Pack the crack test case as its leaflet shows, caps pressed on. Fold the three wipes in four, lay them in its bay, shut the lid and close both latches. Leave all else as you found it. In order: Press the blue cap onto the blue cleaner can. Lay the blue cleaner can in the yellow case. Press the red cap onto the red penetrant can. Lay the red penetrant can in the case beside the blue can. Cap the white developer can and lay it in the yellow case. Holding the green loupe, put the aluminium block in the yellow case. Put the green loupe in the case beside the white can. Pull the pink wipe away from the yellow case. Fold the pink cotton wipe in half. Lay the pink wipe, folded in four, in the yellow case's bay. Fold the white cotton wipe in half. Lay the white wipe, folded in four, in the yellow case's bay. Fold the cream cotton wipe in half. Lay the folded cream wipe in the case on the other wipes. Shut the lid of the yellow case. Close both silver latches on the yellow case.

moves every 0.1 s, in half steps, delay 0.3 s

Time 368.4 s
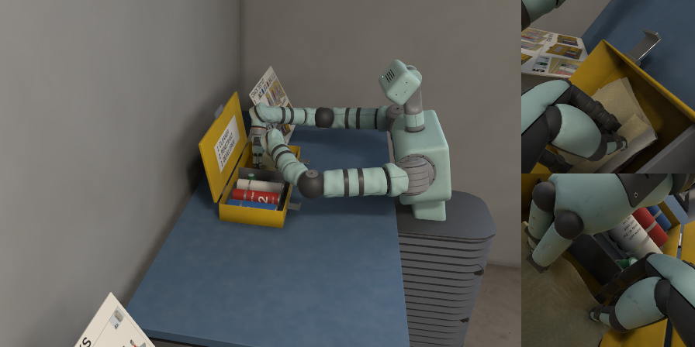C530 R503727667502599511483511402000t513532605i518544605m502541604e570693712 L522727664502599510483510402000t512471605i518458605m504459605e545691571

hold
R503496501
R501496502 L503498501
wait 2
L502496499
hold
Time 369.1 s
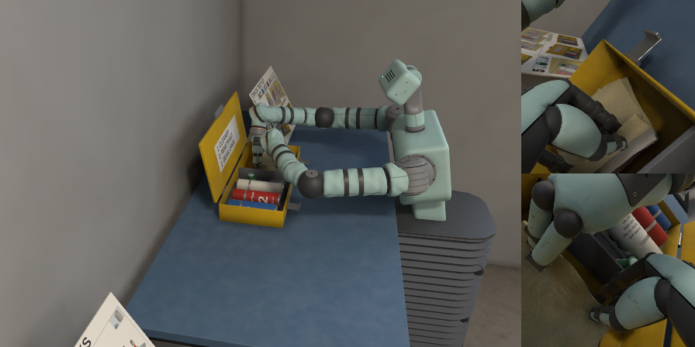C530 R502727668502599511483511402000t513532605i518544605m502541604e570693712 L522727664502599510483510402000t512471605i518458605m504459605e545691571

Rt503529485i498483491m502493496 Lt504470486i498518491m500509495
Rt501514493i499495496m502501499 Lt502484494i499505497m499499498
Rt500497499i500508500m501512501 Lt501502499i500490500m499489500
Rt499490500i500513500m500514501 Lt501509500i500485501m499484501
Rt499487501i500514501m501515501 Lt501511500i500483500m500485500
Rt499490501i500509501m501508501 Li500489500m500491500
Rt500496500i500503500m501503500 Lt500503500i500496499m500497499
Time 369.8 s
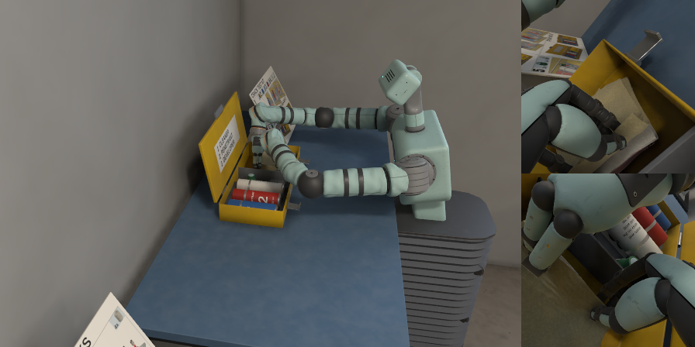C530 R502727668502599511483511402007t513530603i518550604m503550604e570693712 L522727664502599510483510402008t513471604i517451605m503450605e545691571

Ri500499500 Li500501500
Ri500499500m500499500 Lm500501500
hold
hold
R504494498 L502494499
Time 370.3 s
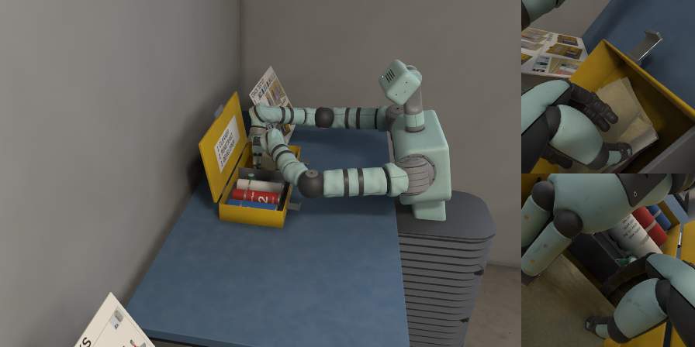C530 R502727668502599511483511402024t513521604i518558605m504558605e570693712 L522727664502599510483510402024t513479604i517442605m503442605e545691571

R504488498 L504488498
R504482500 L503482496
R504474500 L502476495
R504468498 L502468495
R504464498 L503462492
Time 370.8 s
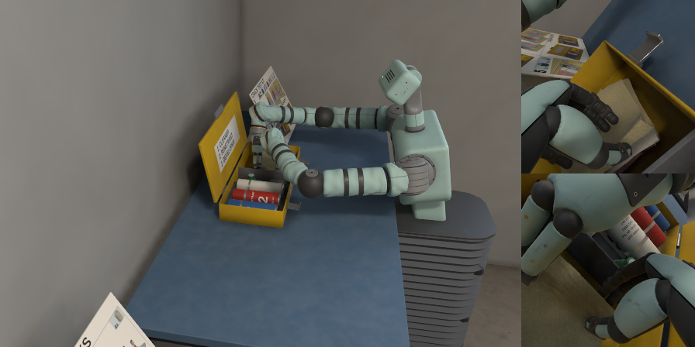C530 R503725668502599511483511402024t513521604i518558605m504557605e570692712 L522725664502599510483510402024t513479604i517443605m503442605e545690571

R504460500 L504458489
R504454500 L502456486e499472494
R504456500 L502458486
R504460500 L502462486
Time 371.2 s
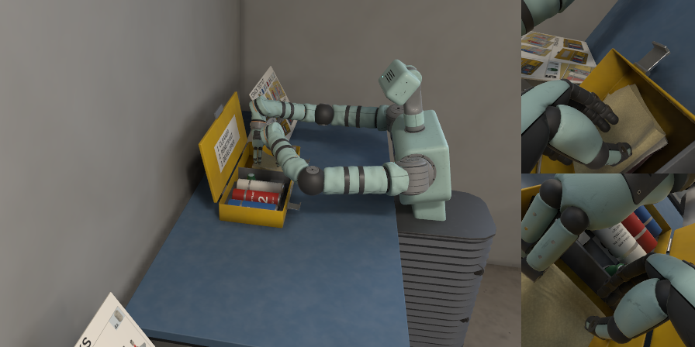C530 R503718668502599511483511402024t513521604i518558605m504557605e569688712 L522718662502599510483510402024t513479604i517443605m503442605e545686569

R504472500 L501472488
R504482498 L501482493
R504490498 L501490497
hold
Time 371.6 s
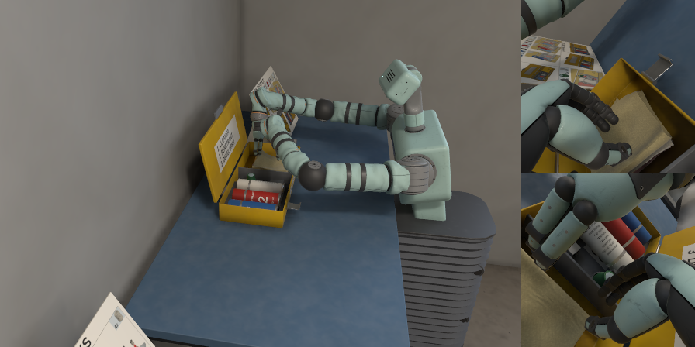C530 R503710668502599511483511402024t513521604i518558605m504557605e569684711 L522710659502599510483510402024t513479604i517443605m503442605e545680567

hold
R506496504t500497500i500503500m500504500 L502494495500496500500t500503500i500497500m500497500
R508494507498502501500t500491500i500509500m500509500 L502490490500492500500i500496500
R509490513496506500500t500486500i500514500m500514500 L500484482498488501500
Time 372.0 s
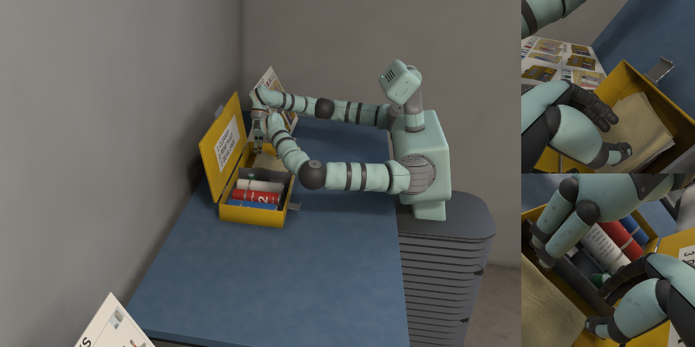C530 R503709668502599511483511402024t513521604i518558605m504557605e569683711 L522709659502599510483510402024t513479604i517443605m503442605e545680567

R512486521494508501500t500482500i500517500m500517500 L497478475497482499500t500502500
R520482526494512501500t500481500i500517500m500518500 L492470466498474501500
R524480530494514501500t500482499i500515500m500519500 L488464461500470500500
R527482531492514502500t500486499i500510500 L486458462500468500500
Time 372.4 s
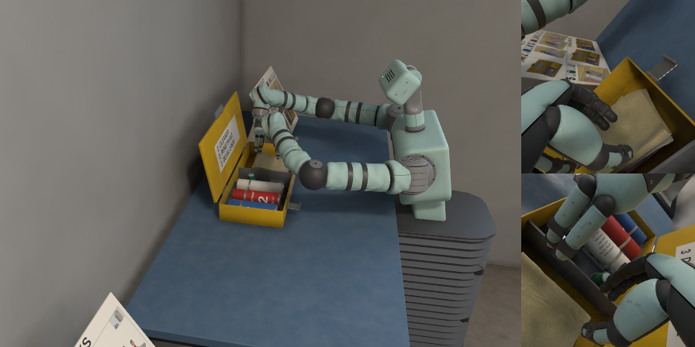C530 R504708671501600508479508403049t513509604i518570606m504570605e571684716 L521707655501600509492509401030t513482604i517439605m503439605e545677563

R529484531494514501500i500508499 L484456468503468501500
R532484529496514500500 L480456472505468502500
R533486526496514500500e530498543 L475452477508470503500
R536488522496516502500 L475450481509470505500
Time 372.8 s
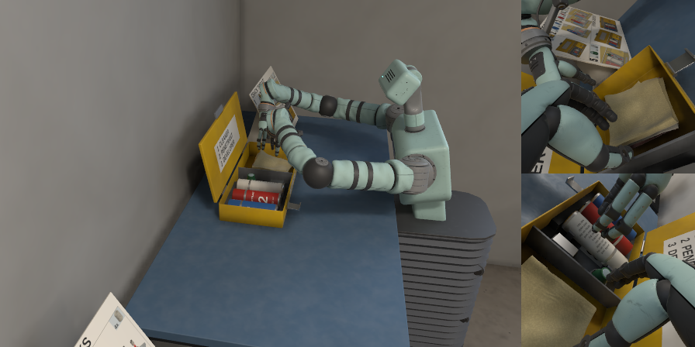C530 R510704677501600503468503405081t512490603i518586605m504589606e577685727 L517698648498599510516510402031t513483604i517439605m503439605e548670554

R537490520498516501500 L474450484510468506500
R540490518497514499500 L473450486512468505500
R542490517499514498500 L471448487512470505500
R543492514499514498500 L469448491511470508500
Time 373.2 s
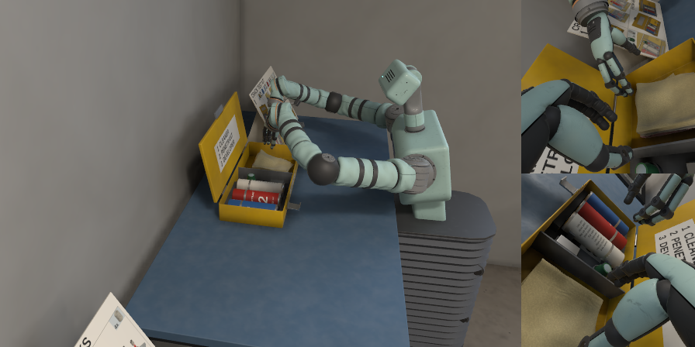C530 R517702682499600501457500410081t513489603i518589604m504589605e584685737 L511688643492598516539518409031t513483604i517439605m503439605e550664549

R543492510499514498500 L468448494511468508500
R544494507500514500500 L466448499511468508500
R545494505500514500500 L462446503509470509500
R544496503499512498500 L458446510508470512500e503470532
